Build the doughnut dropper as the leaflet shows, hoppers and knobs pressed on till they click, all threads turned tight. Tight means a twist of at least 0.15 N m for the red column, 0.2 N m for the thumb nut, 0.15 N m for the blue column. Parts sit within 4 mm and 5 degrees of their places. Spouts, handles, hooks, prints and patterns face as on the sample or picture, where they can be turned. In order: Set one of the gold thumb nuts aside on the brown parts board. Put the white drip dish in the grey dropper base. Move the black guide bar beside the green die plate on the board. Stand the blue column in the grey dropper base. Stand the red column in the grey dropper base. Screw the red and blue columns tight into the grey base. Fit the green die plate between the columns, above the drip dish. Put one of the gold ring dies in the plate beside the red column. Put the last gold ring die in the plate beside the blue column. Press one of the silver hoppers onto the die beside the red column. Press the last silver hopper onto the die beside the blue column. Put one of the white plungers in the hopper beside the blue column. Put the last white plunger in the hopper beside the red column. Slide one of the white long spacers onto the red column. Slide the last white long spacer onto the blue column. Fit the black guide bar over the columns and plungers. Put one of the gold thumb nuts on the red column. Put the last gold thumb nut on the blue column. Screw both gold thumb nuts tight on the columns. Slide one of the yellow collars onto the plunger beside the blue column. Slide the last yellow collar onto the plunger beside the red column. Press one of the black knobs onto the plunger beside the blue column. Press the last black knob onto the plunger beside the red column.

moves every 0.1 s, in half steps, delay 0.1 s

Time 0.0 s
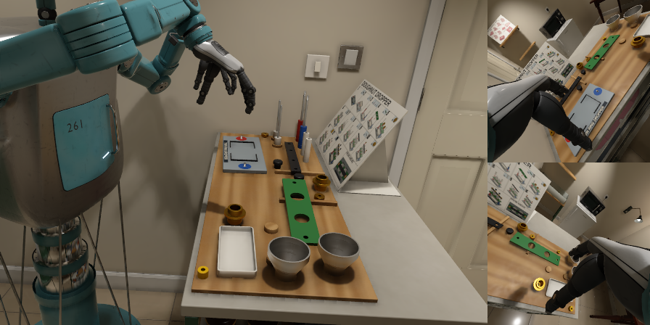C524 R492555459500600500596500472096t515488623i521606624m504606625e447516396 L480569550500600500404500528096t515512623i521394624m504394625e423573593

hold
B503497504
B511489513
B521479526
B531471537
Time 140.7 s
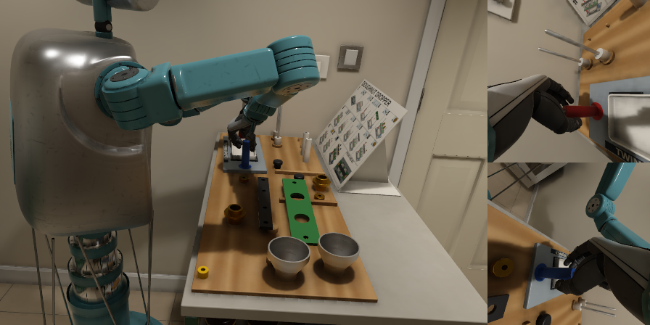C524 R508606524528588539418501558034t516522625i521571625m504572626e525529430 L506606586464589527440500420034t515478624i521429625m504429625e442590558

R502500498500476500500 L502502500500486500500
R504500499500456500500 L502500502500470500500
R508502497498430500500 L501498506500452500500e539464465
R510502497500412500500 L503500506500440500500e551452448
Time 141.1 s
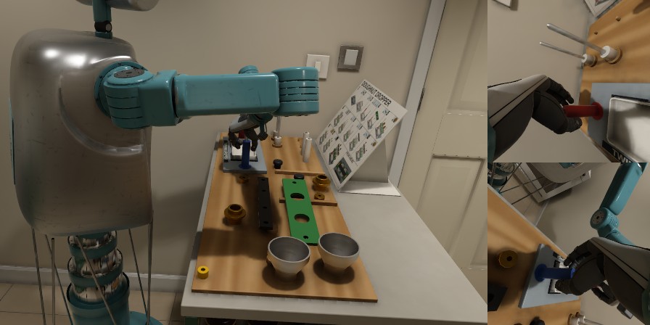C524 R508606523519588544407501538034t516522625i521571625m504572626e527542428 L506606587460589522453500412034t515478624i521429625m504429625e445588556

R508500501500402500500 L503502506500436500500e555436449
R506500501500408500500 L501502504502440500500
R502500502500444500500 L500500502502464500500
R500500500500480500500
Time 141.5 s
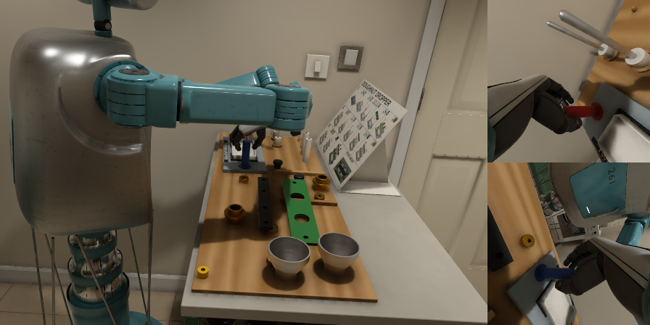C524 R509606523487587547404500473034t516522625i521571625m504572626e524551443 L506606587455589502496500400034t515478624i521429625m504429625e456574547

hold
hold
hold
hold
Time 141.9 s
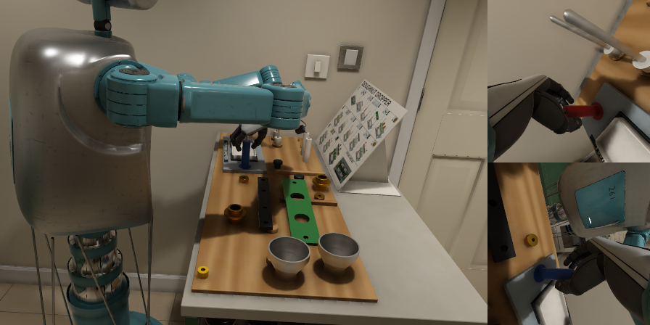C524 R508606523482587546407500464034t516522625i521571625m504572626e523552446 L506606587455589500502501400034t515478624i521429625m504429625e457572547

Rt500502500m500499500 Lt500501500m500501500
Rt500506500i500495500m500494500 Lt500496500i500505500m500505500
hold
Rt499506500i500495500m500494500 Li500505500m500505500
Rt499503500i500495500m500494500 Lt500497501i500505500m500505500
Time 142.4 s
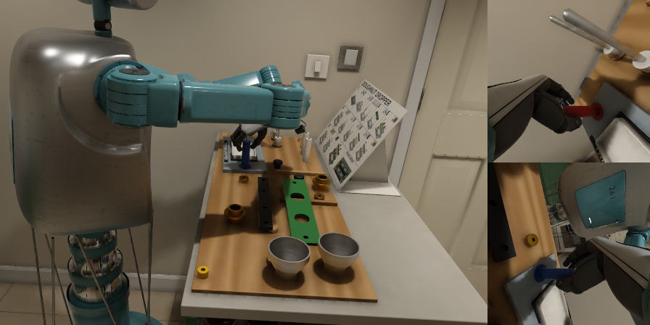C524 R508606523482587546407500464027t516526625i521568625m504568626e523551446 L506606587455589500501501400028t515475624i521432625m504432625e457572547

Rt500500499i500495500m500494500 Lt500497500i500505500m500505500
Ri500495500m500494499 Lt500497500i500505500m500505500
Ri500495500m500499499 Lt500501500i500505500m500505500
Rt500503500i500499500m500498499 Lt500498500i500502500m500501500
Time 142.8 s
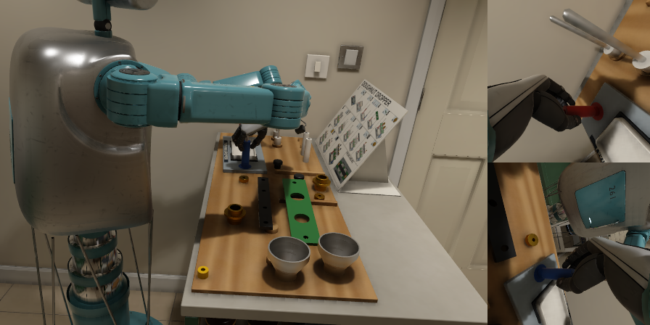C524 R508606523482587546407500464021t515526625i521563626m504562626e523551446 L506606587455589500501501400021t516473624i521437626m504437626e457572547

Rt500510498i500496498m500497498 Lt500492498i500505498m500502499
Rt501515496i499493497m500494498 Lt501485496i500508497m500503498
Rt500512497i499493498m500495498 Lt501483495i499510496m500504497
hold
R500500500500508500500 L500500498500518500500t501484496i499510497m501505498
R498500500498522498500 L500498498500544500500
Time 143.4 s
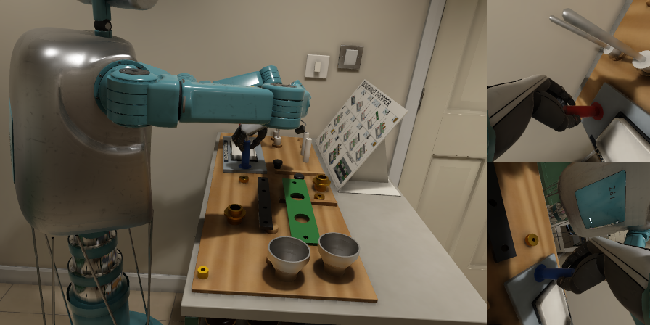C524 R508606523483587546406500465019t515528624i521562625m504562625e523551446 L506606587455589500500500400018t515471624i521438625m504438625e456574547

R498502500498530498500 L499498496500562500500e449574535
R498502502500534500500e511490461 L499500494500574500500e436566556
R498502502500544500500t501511497 L497502494500594500500
R498502502500552500500t501513497i500492497m500494498 L493502491500610502500e407564560
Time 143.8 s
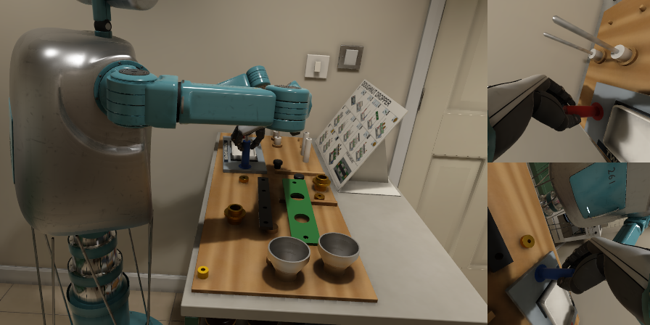C524 R508606523492588547401500483019t515528624i521562625m504562625e525550440 L506606587459589518461501408018t516472624i521438625m504439625e448586553

R498502502500554498500t501515496i500491497 L491502493500618502500e401550563
R498502502502554498500i500490497m501493498 L490502497498618502500e400534565
R497502504502554500500i499490497 L488502498498618500500e402516567
R497502504500550500500 L488502500500618500500
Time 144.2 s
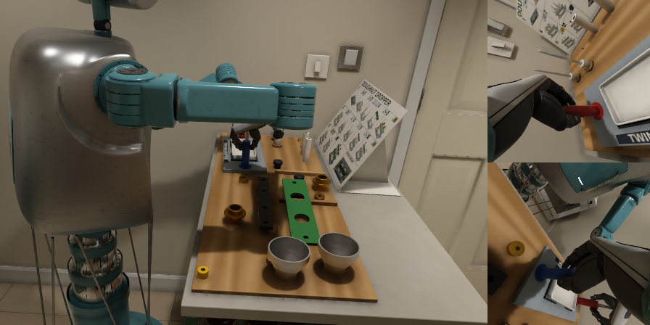C524 R508606523514588546404501527018t515529624i522562625m504562626e527544428 L505606586490589544402500479018t516471624i521438626m504438625e422598570

R499502504500544500500 L488502502500618502500
R499502504500538500500e493438507 L489502507498618502500
R502502502500534498500 L491502509496616501500e480460544
R502502502500528498500e487436524 L492500511496602499500e508464527
